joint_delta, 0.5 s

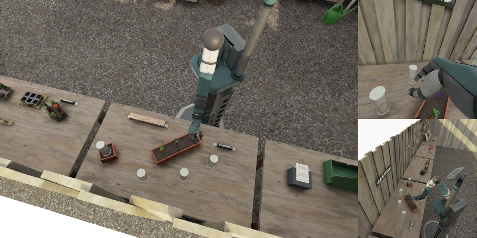R joints -49 32 135 -37 47, 363 405 229, -9 56 -82, 97 23 5, 13, tips 15 27 125, 16 67 125, 6 44 74. Torso joints 818. Base. Camera 703 731 1376, -24 -39 -89, -88 48 2

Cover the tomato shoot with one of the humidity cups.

R460524433580375537t500475500i500525500m500500500 B500500500
